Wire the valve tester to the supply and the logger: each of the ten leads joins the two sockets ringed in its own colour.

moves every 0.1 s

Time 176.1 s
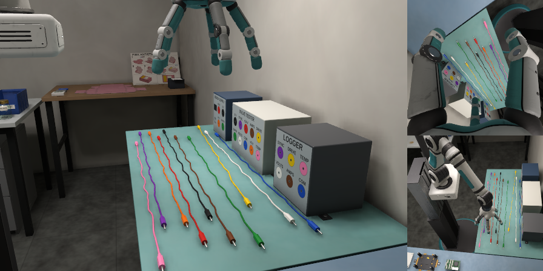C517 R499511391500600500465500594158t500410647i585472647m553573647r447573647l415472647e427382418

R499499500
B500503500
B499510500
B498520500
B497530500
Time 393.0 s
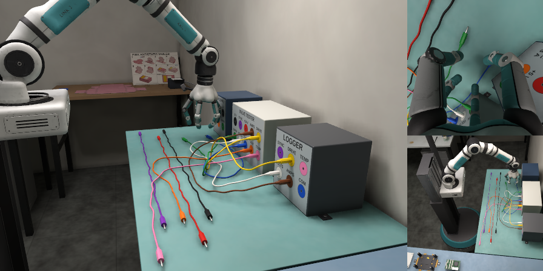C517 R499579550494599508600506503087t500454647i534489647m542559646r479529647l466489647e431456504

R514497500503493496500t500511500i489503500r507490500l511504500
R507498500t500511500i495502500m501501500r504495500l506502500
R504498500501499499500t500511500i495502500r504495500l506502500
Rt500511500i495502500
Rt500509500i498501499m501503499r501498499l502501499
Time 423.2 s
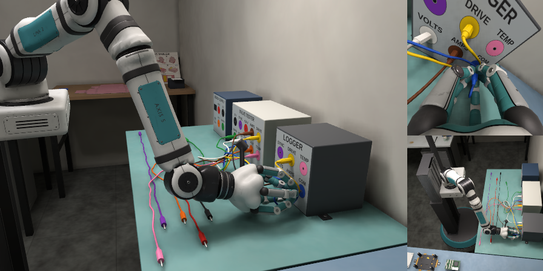C517 R546586416594524524516530406008t500489647i511497647m507510647r493510647l489497647e445483428

R486497496500494501500t500509495i487504493r506490494
R485496494500491501500t500508495i489503493m494491494r506491494l512503493
R484495493500490502500t500507496i490503494m495492495r505492495l511503494
R484495492499488502500m495493495r505493495l510503494
R485494491499485502500i490503495l511503494
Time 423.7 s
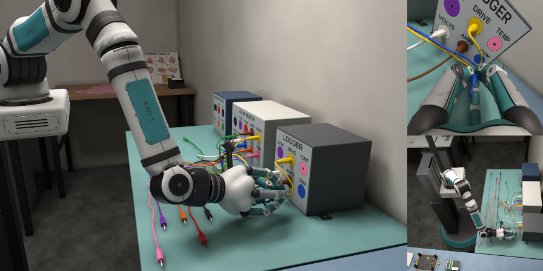C517 R539585413588526539531531410008t500489647i511497647m507510647r493510647l489497648e440482422

R486494490498484503500t500508496i489503494m494492495r506492495
R487493490497484504500l512503494
R487493491497484504500m494491494r506491494l512503493
R487494491496485505500
R487494491496486504500m495492495r505492495l511503494
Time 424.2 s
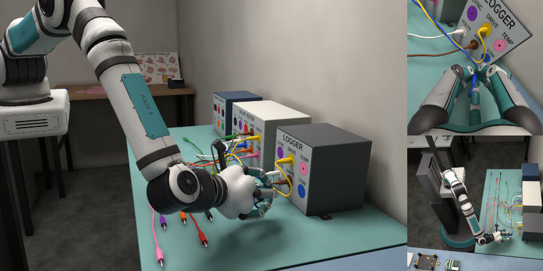C517 R531583409571535561554529421008t500489647i511497647m507510647r493510647l489497648e436484416

R487494491497488503500t500507496i490503494
R489495493498491502500
R492496496499494501500i490503495r505493496
R495498499499497501500l510503494
hold
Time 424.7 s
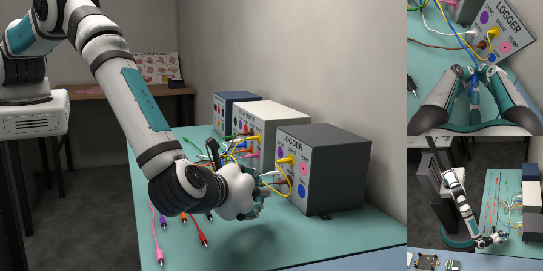C517 R526581405560540569564529428008t500489647i511497647m507510647r493510647l489497648e435486414

hold
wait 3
R498498501
R498498502
hold
hold
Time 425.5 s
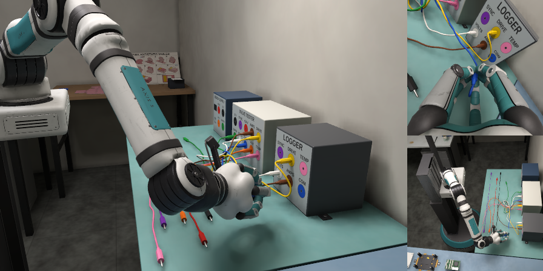C517 R526581406560540569564529428008t500489647i511497647m507510647r493511647l488497648e435486414

R499498500500499500500
R497496500498498502500
R494494499495496504500
R491489499491494506500
R489486499488492508500
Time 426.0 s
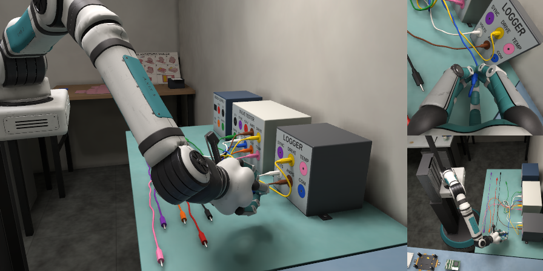C517 R524579405553548569566527430008t500489647i511497647m507510647r493511647l488497648e434482415

R488485499486491509500
R488486499486491510500
R488485500486491509500
R488486500486491508500
R490489500488493506500
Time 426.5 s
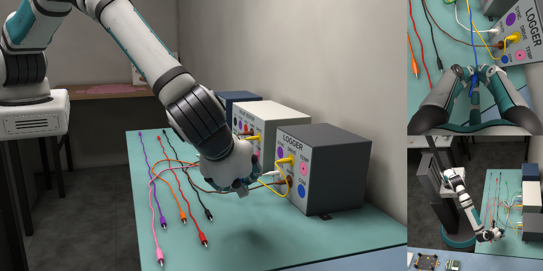C517 R517572404533573561573521435008t500489647i511497647m507510647r493511647l488497647e432470422

R494492501492496505500
R497495500496498503500
R498498500
hold
hold
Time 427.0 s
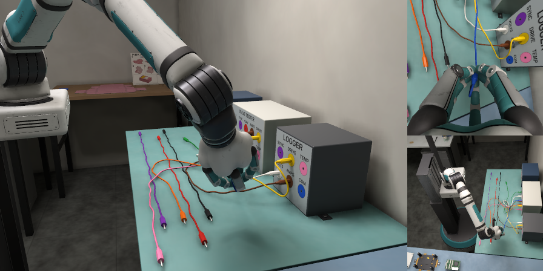C517 R516571404527578556575520437008t500489647i511497647m507510647r493511647l488497647e432468424

hold
R499499500502501498500
R499500500505502497500
R499501499510504495500
R499501498513505493500
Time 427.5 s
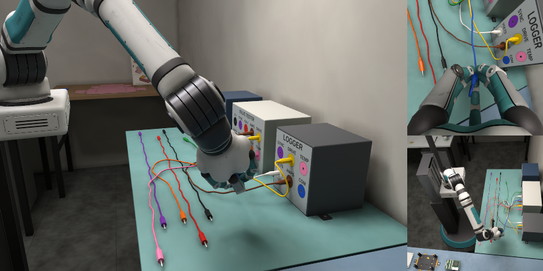C517 R516571404533570563573522436008t500489647i511497647m507510647r493511647l488497647e432470422

R499502497514506492500
R499502497514507491500
R501503499513509490500
R503505500512511490500
R505507501511512491500
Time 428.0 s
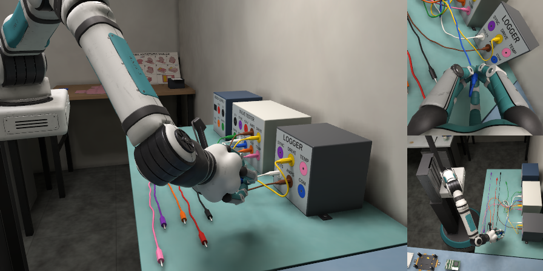C517 R518573403554547570567527430008t500489647i511497647m507510647r493511647l488497647e430476415

R507509501510513492500
R508509502509514492500
R509509502508515492500
R510509503506516493500
R513509505505516494500
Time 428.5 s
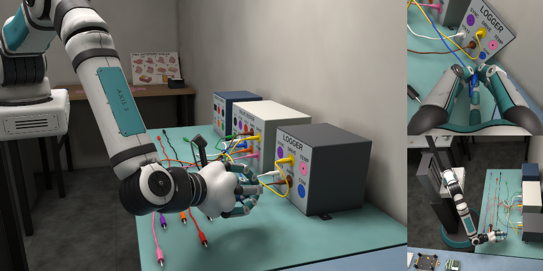C517 R524578404577528557549530418008t500489647i511497647m507510647r493511647l488497647e431480413

R516509508504517495500
R518510509503517496500
R519509510502517497500
R519509509501515498500
R517507508500511499500
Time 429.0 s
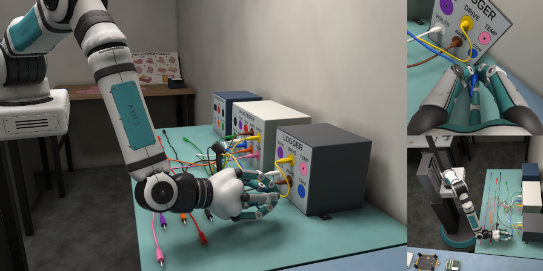C517 R535583408592521533526531409008t500489647i511497647m507510647r493511647l488497647e437482419

R515504507500508499500
R513502506500506499500
R512501505499504500500
R509500504499503500500
R505500503
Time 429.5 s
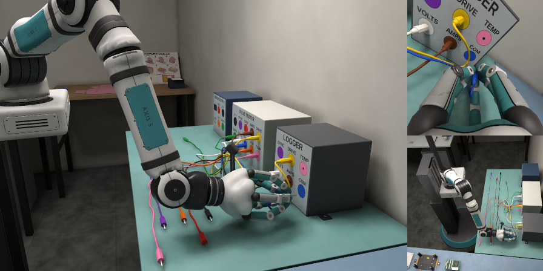C517 R542585410595521525518530406008t500489647i511497647m507510647r493511647l488497647e442483423

hold
hold
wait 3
R502498501
R505496502500501499500
R507495504
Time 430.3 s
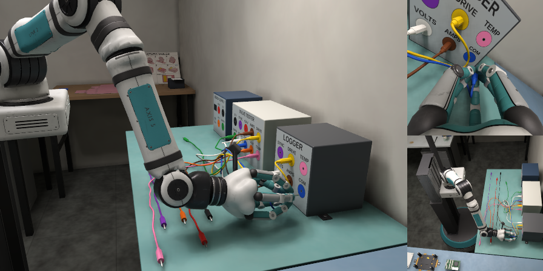C517 R544585410595520524517530406008t500489647i511497647m507510647r493511647l488497647e443484424

R508495506501500499500
R506495507501500499500
R501497509
R497498510
R496498510
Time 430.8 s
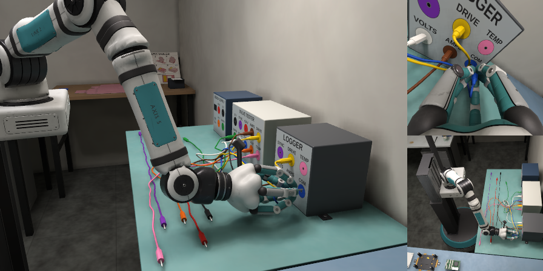C517 R546584414595519524517531407008t500489647i511497647m507510647r493511647l488497647e444483427

R497499510
R497499509
R498500504
R498501499
R499501498
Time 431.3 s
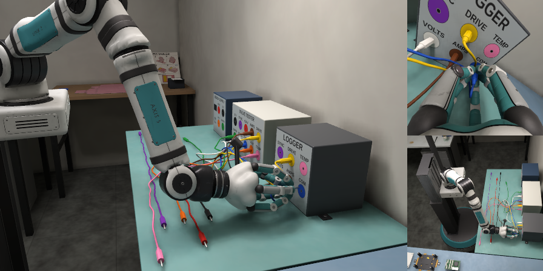C517 R545584417595519524517531407008t500489647i511497647m507510647r493511647l488497647e444483428

R499500498
hold
R499499500
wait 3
R499497499
R500494498
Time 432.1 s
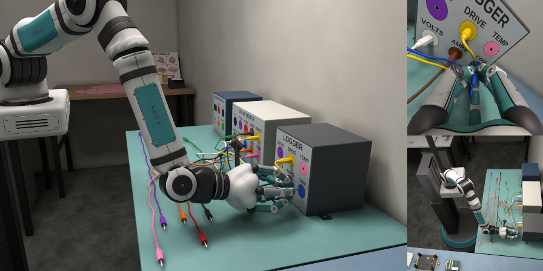C517 R545585416595519524517531407008t500489647i511497647m507510647r493511647l488497647e444483427

R500490497
R500488498
R499488502
R498490506
R497494510
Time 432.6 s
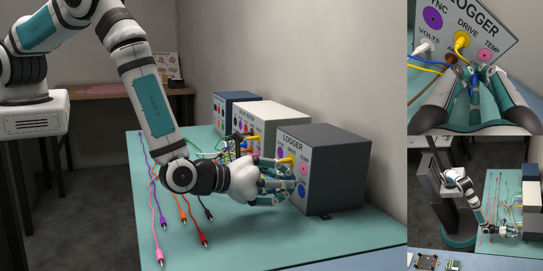C517 R545580416595519524517531407008t500489647i511497647m507510647r493511647l488497647e443479428

R496497513
R496501514
R496503511
R497506506
R498507501
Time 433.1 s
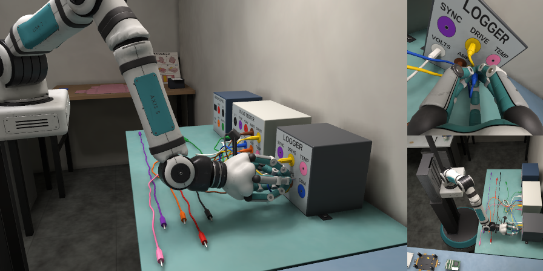C517 R544581422595519524517531407008t500489647i511497647m507510647r493511647l488497647e444479431

R500507497
R500506494
R501503491
R501502490
R500501491
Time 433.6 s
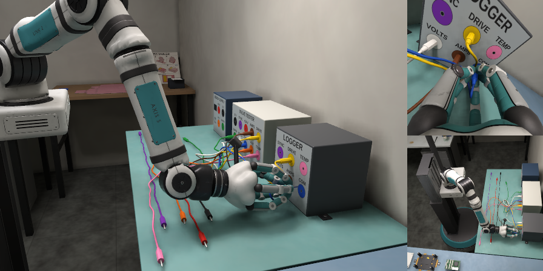C517 R545584418595519524518531407008t500489647i511497647m507510647r493511647l488497647e445482428

R500500494
hold
hold
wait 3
R498498501
R498498502
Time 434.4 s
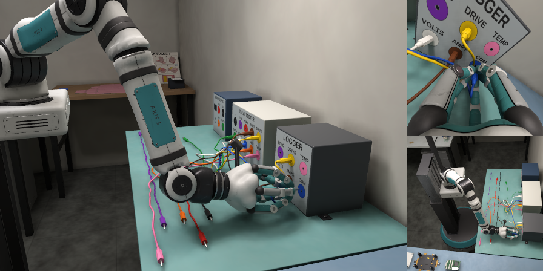C517 R545585416595519524517531407008t500489647i511497647m507510647r493511647l489497647e444483427

R500499502
R503501501
R503502500
R502502499
R501501499
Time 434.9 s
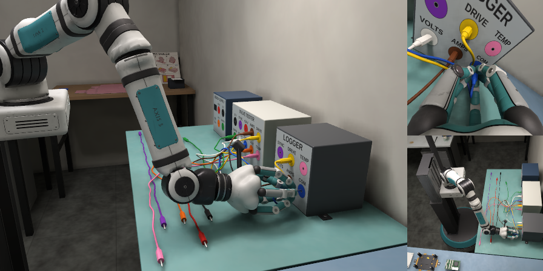C517 R547586417595519524518531407008t500489647i511497647m507510647r493511647l489497647e445485428

R501501500
R501500501
R502498501
R502498501
R502498501
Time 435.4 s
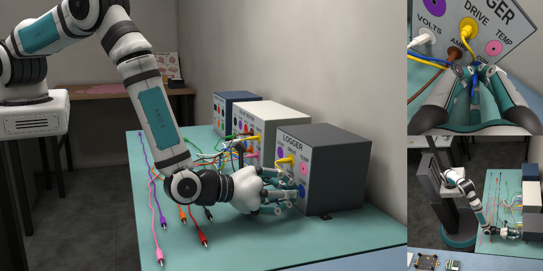C517 R548586417595519524518531407008t500489647i511497647m507510647r493511647l489497647e446485428

hold
R501498501
hold
hold
R503498501
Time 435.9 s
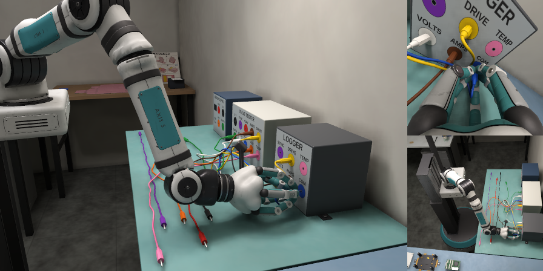C517 R548586417595519524517531407008t500489647i511497647m507510647r493511647l489497647e446485428

R505498501
R507498502
R508499503
R508498503i490503494r505492495l511503494
R510498503
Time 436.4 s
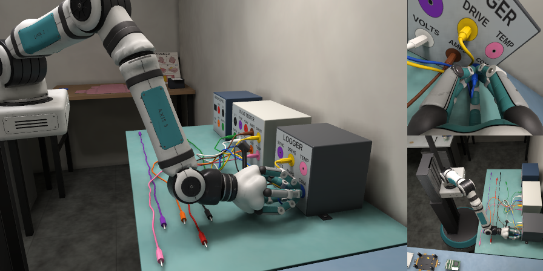C517 R550586417595519524517531407008t500489647i511497647m507510647r493510647l489497647e446486429

R512498503t500508496i489503494m495491495r506491494l512503494
R513498503i489503494m494491494r507491494l513503493
Rt500509495i488503493m494490493r507490493l514504492
Rm494490494
hold
Rt500510495i487504493m494489494r508490493l515504492
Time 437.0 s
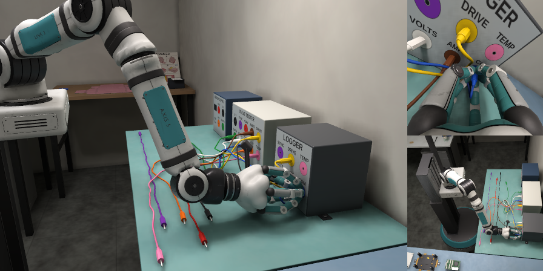C517 R551586418595519524517531407007t500489647i510497646m506510646r492510647l489497647e447487429

R508499502i486504492m493489493r509489492l516505491
R504499501
R500498500i487504492l515505491
R499498500m494489493r508490493
R498498500t500509495i488503493m494490493r507490493l514504492
Ri489503494m495491494r507491494l513504493
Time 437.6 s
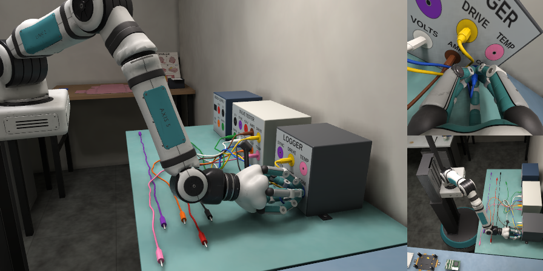C517 R551586418595519524518531407008t500489647i511497647m506510646r492510647l489497648e447486429

Rt500508496l512503493
Rm495491495r506492494
Rt500507496i490502494
Rm495492495r506492495l511503494
Rt500502497i495501496m498496496r503496496l506502495
Rt500494499i505498499m504503499r498503499l496498498
R497498500t500488500i511496500m507508500r494508500l490496499
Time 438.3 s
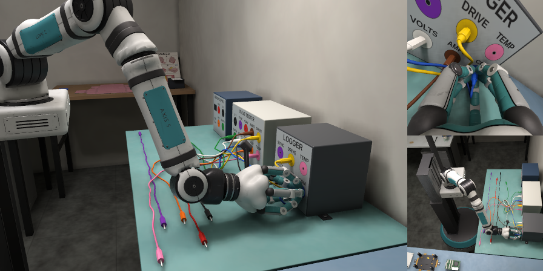C517 R551586418595519524518531407013t500486646i513496646m508512645r491512646l486496646e447486429

R494497499t500488501i512495501m508509501r494509501l489496500
R489494498i509497501r495507501l490497501
R485491497t500497500i504498500r498503500l495499500
R481485496501501501500m501501500l499500500
R478482497501502503500
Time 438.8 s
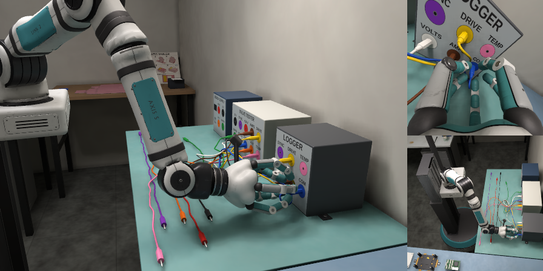C517 R543581416595520523516532407032t500476647i523492646m514520647r486519646l477493646e443481428

R476481498502506507500
R475483499504510511500
R476483500506514514500
R477485501507516516500
R477487503508517516500
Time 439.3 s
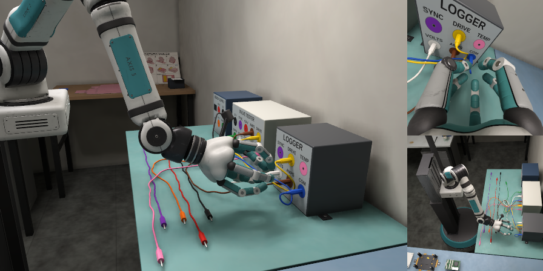C517 R531574415591541505486542410032t500476647i523492646m514520646r486519646l477493646e433460435

R477488504508518516500
R477490504508518515500
R478491504509518515500
R479494504510518515500
R480495504510518515500
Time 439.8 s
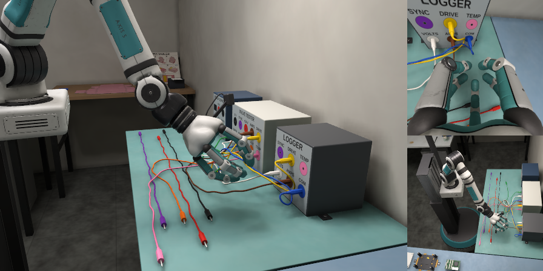C517 R518570416574566485445546430032t500476647i523492646m514520646r486519646l477493646e422445448

R480498505509517516500
R480500506508516517500
R480504506507515519500
R481507506506514520500
R483508505506514520500
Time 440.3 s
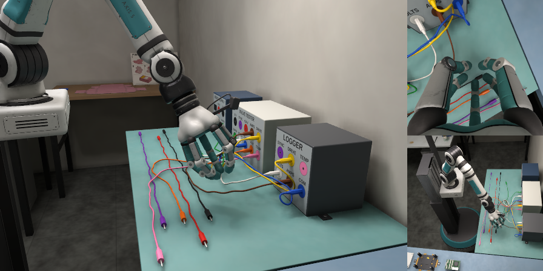C517 R507573419542588479415530456032t500476647i523492646m514519646r486519646l477493646e418440455

R484510504507516518500
R486511504508518516500
R487512503509518514500
R489511502509518512500
R490510501508517511500
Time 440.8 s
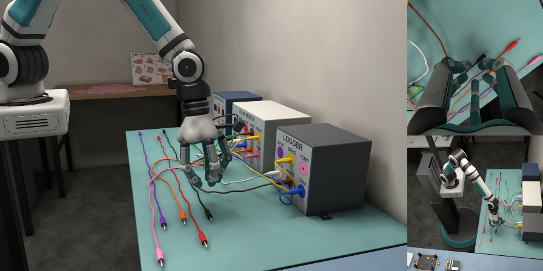C517 R500580421510598485401509490032t500476647i523492646m514519646r486519646l477493646e425445454

R493507501506513508500
R496504500504508504500
R497502500502503502500
hold
R499499500500500500500
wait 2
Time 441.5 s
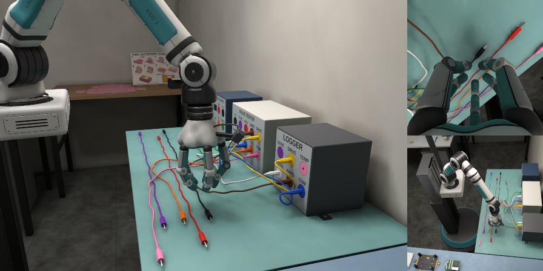C517 R498582421503599490400503501032t500476647i523492646m514519646r486519646l477493646e428448452

hold
hold
R499500499
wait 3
R500504496500501500500
R502510491500503500500
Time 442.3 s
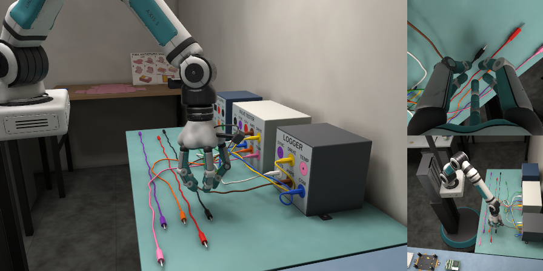C517 R498583420503599490400503501032t500476647i523492646m514519646r486519646l477493646e429448452

R505517486500504499500
R507521483500505499500
R505520486
R503515491500502499500
R500510495
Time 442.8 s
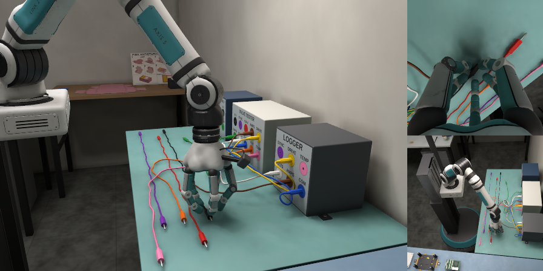C517 R501593413503599490400503508032t500476647i523492646m514519646r486519646l477493646e435456447

R499507498
R499505500500500500500
R499503500t500502500i499501500m499499500r501499500l501500500
R499501499t500505500i496502500m497496500r503496500l504501500
R500500498t500505500
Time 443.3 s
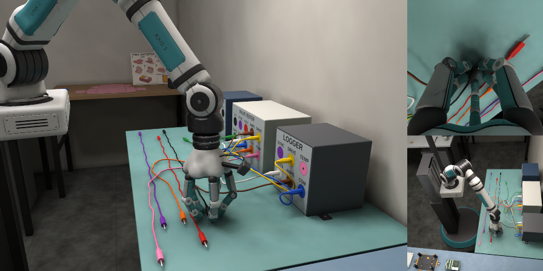C517 R501595412503599490400504508029t500478647i522493646m514518647r486518646l478493646e436458446

R500499497t500505500i496502500m497496500r503496500l505501500
R499499497t500505500i496501500m497496500r501500500l501500500
R499500498i495501500l500500499
R499499499t500501499i498500499m499498499r502497498l503502498
R499497500t500500499i498501499m499499498r503496498l505502498
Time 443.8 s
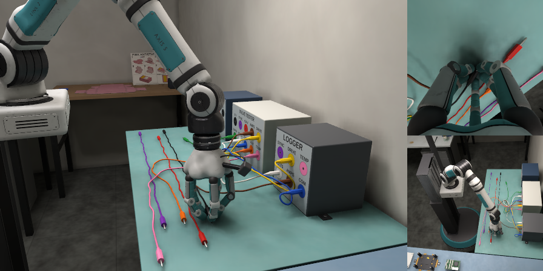C517 R502595411503599490400504508020t500484647i517494647m510514647r488517647l480493647e436458445

R499495501t500501499i498501498m498498498r503495498l506502498
R499495501i498501499m499499499l505502499
R499497500m499499500
hold
hold
